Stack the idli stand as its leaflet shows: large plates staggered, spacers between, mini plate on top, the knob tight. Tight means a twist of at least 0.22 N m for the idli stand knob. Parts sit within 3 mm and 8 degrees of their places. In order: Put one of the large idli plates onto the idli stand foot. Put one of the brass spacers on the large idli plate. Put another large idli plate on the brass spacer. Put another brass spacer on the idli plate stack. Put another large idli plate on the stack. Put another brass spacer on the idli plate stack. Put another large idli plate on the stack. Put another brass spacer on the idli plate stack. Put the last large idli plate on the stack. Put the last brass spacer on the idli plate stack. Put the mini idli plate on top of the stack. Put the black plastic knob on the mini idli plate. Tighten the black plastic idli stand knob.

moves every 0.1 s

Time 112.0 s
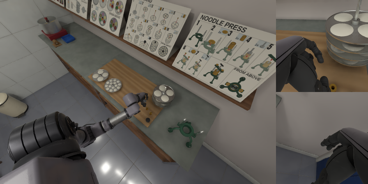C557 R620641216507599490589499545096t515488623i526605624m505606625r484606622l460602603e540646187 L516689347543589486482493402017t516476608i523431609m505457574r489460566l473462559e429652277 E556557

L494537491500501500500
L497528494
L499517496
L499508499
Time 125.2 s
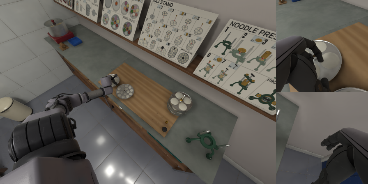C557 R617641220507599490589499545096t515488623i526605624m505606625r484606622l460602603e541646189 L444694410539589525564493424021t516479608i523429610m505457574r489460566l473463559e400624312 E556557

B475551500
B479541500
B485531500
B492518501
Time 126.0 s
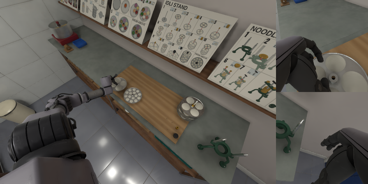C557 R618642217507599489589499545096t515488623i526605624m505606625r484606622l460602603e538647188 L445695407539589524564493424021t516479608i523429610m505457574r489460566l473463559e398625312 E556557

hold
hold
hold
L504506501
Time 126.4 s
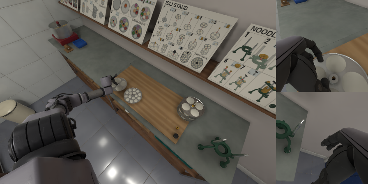C557 R622641220507599490589499545096t515488623i526605624m505606625r484606622l460602603e542646190 L448694409538589525564493424021t516479608i523429610m505457574r489460566l473463559e401624313 E556557

L508512503
L513519504
L513522504t500498500i500502500
L509520503t500497499i500502499
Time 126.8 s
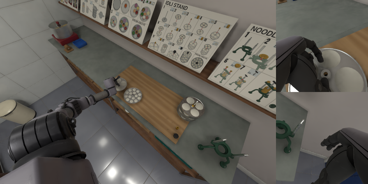C557 R622641220507599489589499545096t515488623i526605624m505606625r484606622l460602603e542646190 L452702411539589524564493424019t516478608i523430610m505457574r489460566l473463559e410632312 E556557

L504515501t500499500i500501500
L501510500t500499500i500502500
L500507500t500496499i500504499m500500498r500500497l500499498
Lt500501500i500500501m500499500r500500499l500500501
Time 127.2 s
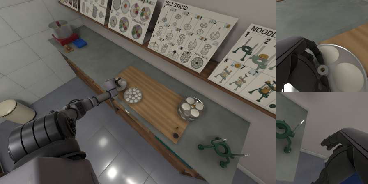C557 R622641220507599490589499545096t515488623i526605624m505606625r484606622l460602603e542646190 L453706411539589524564493424015t516475608i523433609m505457573r489460565l473462558e415635311 E556557

Li500498501m500500501r500500501l500500501
Lm500500501
Lt500498501i500503501
Lt500496501i500504501
Li500505500
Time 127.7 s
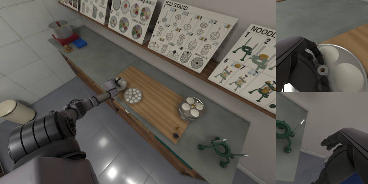C557 R622641220507599490589499545096t515488623i526605624m505606625r484606622l460602603e542646190 L453705411539589525564493424014t516475608i523434610m505457574r489460566l473462560e415635311 E556557

Lt499496500i499505500
L499502499i499505500
Li499505500
Lt499498500i500499500
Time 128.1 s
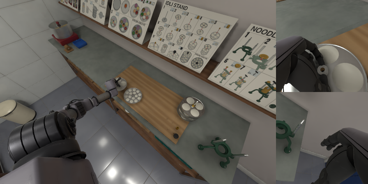C557 R622641220507599490589499545096t515488623i526605624m505606625r484606622l460602603e542646190 L453705411539589525564493424009t516472608i522439610m505457574r489460566l473462560e415635311 E556557

Lt500500499i500502499r500500499
Lt500497498i499505497m500500497r500500497l500500498
Lt500494498i499509496
Lm500500497r500500497l500500497
Lt501492499i500508497m500500497r500500497
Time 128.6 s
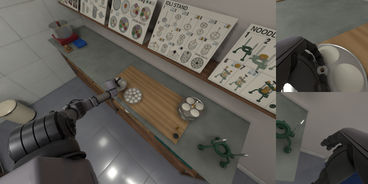C557 R622641220507599490589499545096t515488623i526605624m505606625r484606622l460602603e542646190 L453706411539589525564493424007t516471607i522441609m505457571r489460563l473462557e415635311 E556557

Lt501492498m500500497r500500497l500500498
Lm500500497r500500497l500500498
Li499508496m500500497r500499497l500500498
L500499499
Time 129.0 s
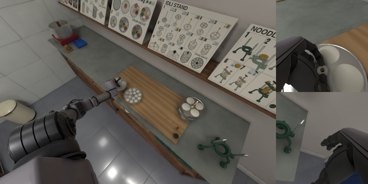C557 R622641220507599490589499545096t515488623i526605624m505606625r484606622l460602603e542646190 L453705411538589525564493424007t515471607i522441610m505456567r489460559l473462555e415635311 E556557

L500493499m500500497r500499498l500499498
L500484500t501494498i499507496m500500497r500499498l500499498
L500473501i499507497l500499498
L500471502i500507496m500499498r500499499
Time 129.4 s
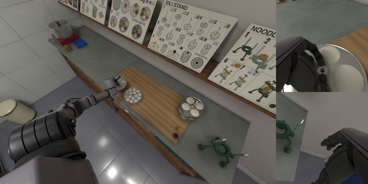C556 R621640218507599490589499546096t515488623i526605624m505606625r484606622l460602603e541645188 L451701409538589525565493424007t515471608i522441610m505456564r488458557l473461553e409631310 E556557

L500477501t502493498i499508496r500499499l500499499
L500486500t502492497i499509495m500499499
Ll500499499
hold
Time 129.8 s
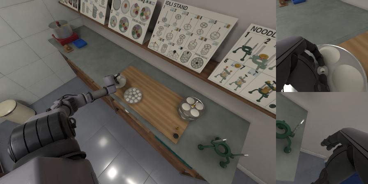C557 R622641220507599490589499545096t515488623i526605624m505606625r484606622l460602603e542646190 L453693411538589525564493424007t515471608i522441610m505455562r488457556l472460551e406627314 E556557

hold
hold
hold
L501499500
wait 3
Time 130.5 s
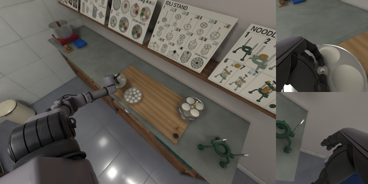C557 R622641220507599490589499545096t515488623i526605624m505606625r484606622l460602603e542646190 L453693411539589525564493424007t515471608i522441610m505455562r488457556l472460551e406627314 E556557

B502497500
B506488500
B512475500
B518463500
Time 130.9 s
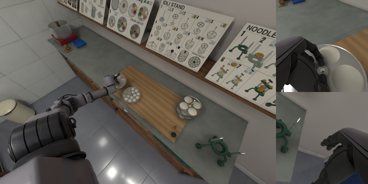C557 R622641216507599490589499545096t515488623i526605624m505606625r484606622l460602603e541646187 L453693407538589525564493424007t515471608i522441610m505455562r488457556l472460551e405627310 E556557

B523453500
B526446500
B529441500
B529441500
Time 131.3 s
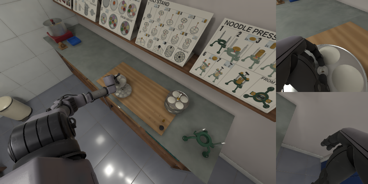C557 R622641210507599489589499545096t515488623i526605624m505606625r484606622l460602603e539646183 L455694402539589524564493423007t515471608i522441610m505455562r488457556l472460551e404627307 E556557

B528444500
B524450500
B520458500
B515470500
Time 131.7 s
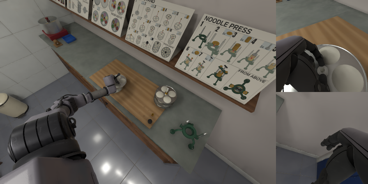C558 R621641211507599489590499544096t515488623i526605624m505606625r484606622l460602603e538646183 L455694404539589524563493423007t515471608i522441610m505455562r488457556l472460551e404628309 E556557

B509483500
hold
hold
hold
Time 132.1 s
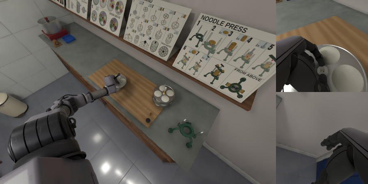C557 R619641216507599490589499545096t515488623i526605624m505606625r484606622l460602603e540646187 L451694408538589524564493424007t515471608i522441610m505455562r488457556l472460551e404628311 E556557

hold
hold
hold
hold
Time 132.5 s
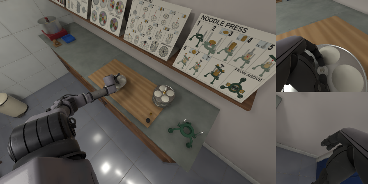C557 R620641216507599490589499545096t515488623i526605624m505606625r484606622l460602603e540646187 L451694408539589524564493424007t515471608i522441610m505455562r488457556l472460551e404628311 E556557

L506496497500502500500
L513491493500505500500
L525483486500509500500
L534477480500513500500
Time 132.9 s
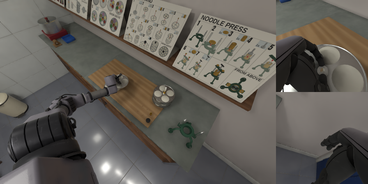C557 R620641216507599490589499545096t515488623i526605624m505606625r484606622l460602603e540646187 L457691405540589522559493419007t515471608i522441610m505455562r488457556l472460551e403627311 E556557

L541473477500516500500
L544472476500517500500
L545471476499517500500t503492498
L546471475499517500500
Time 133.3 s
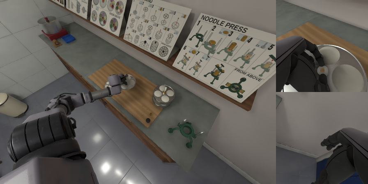C557 R620641216507599489589499545096t515488623i526605624m505606625r484606622l460602603e540646187 L474680395544589512540493408007t515471608i522441610m505455562r488457556l472460551e401625311 E556557

L546470475500517500500
L545472475500517499500
L545472476499517499500
L545471476499517500500
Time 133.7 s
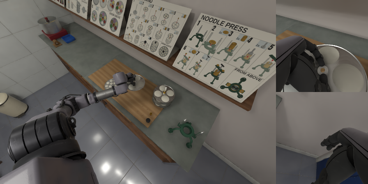C557 R620641216507599489589499545096t515488623i526605624m505606625r484606622l460602603e540646187 L495666382546589500514493401008t516471608i522441610m505455562r488457556l472460551e407629311 E556557

L545471476500517500500
L545471475500517500500
L543473476500516500500
L541474478500515499500
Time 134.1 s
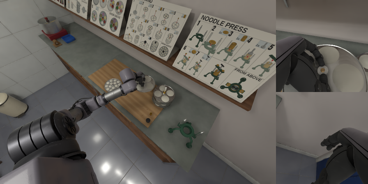C557 R620641216507599489589499545096t515488623i526605624m505606625r484606622l460602603e540646187 L513655372544589490490493401008t516471608i522441610m505455562r488457556l472460551e421637310 E556557

L532480483500512499500
L520487489500508500500
L509494495
L503498499499501500500
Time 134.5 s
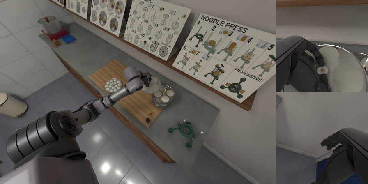C557 R620641216507599489589499545096t515488623i526605624m505606625r484606622l460602603e540646187 L521651368543589486481493402008t516471608i522441610m505455562r488457556l472460551e432641308 E556557

hold
L499499501
L501499500
L506499499
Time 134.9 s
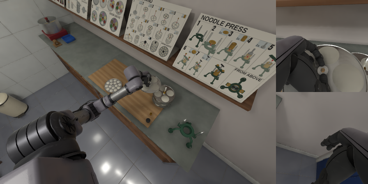C557 R620641216507599490589499545096t515488623i526605624m505606625r484606622l460602603e540646187 L521650368543589485481493402008t516471608i522441610m505455562r488457556l472460551e432641309 E556557

L514500498
L527500497
L538501495
L544501494500501500500
